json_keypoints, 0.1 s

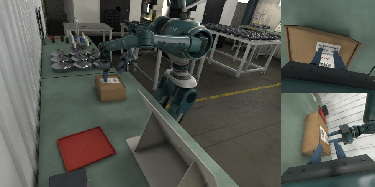R 400 -115 969, 64 76 -13, 15 4 99, 39. L 521 -19 949, 1 0 -100, 1 -100 0, 36. Base. Camera 706 1041 1454, -34 -80 -49, -94 34 9
{"right": {"points": [323.5, -206.6, 984.0, 395.3, -116.3, 939.7, 404.1, -113.9, 997.8]}, "left": {"points": [520.0, -19.0, 1069.1, 521.6, -46.9, 949.1, 521.0, 9.1, 949.2]}, "base": [0.0, 0.0, 0.000]}

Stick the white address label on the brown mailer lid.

{"right": {"points": [319.1, -225.8, 1000.6, 399.5, -148.5, 947.3, 410.8, -143.0, 1006.0]}, "left": {"points": [493.1, -19.1, 1072.1, 494.6, -47.1, 952.2, 493.9, 8.9, 952.1]}, "base": [0.0, 0.3, 0.000]}
